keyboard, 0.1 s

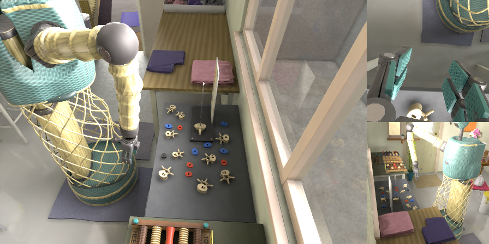R -280 1020 731, -16 99 4, 27 1 96, 58. Base. Camera 1171, 0 72 69, 100 0 0

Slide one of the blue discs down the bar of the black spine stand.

> d21 r6 w2 k1 e3 l2
